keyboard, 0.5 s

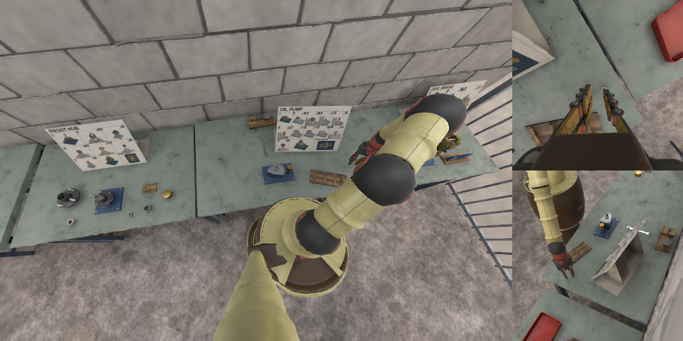R 606 967 450, -1 100 -1, 93 1 -37, 23. Base. Camera 1027, 0 93 38, 100 0 0

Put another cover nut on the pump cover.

> d13 f11 w1 e1
